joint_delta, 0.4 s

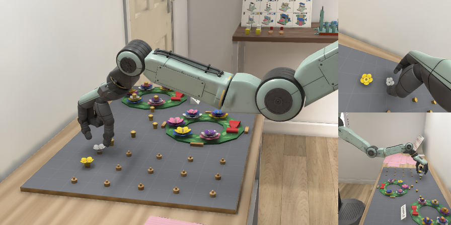R joints 8 49 58 -13 -70 20, 868 -135 60, 3 -1 -100, 89 -46 3, 29, tips 19 23 149, 19 90 150, 8 53 89, -14 48 79. Torso joints 544. Camera 461 947 550, 18 -92 -35, -98 -18 -3

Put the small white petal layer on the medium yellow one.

R501496475498528506486t500509500i501488500m500500500r500500499
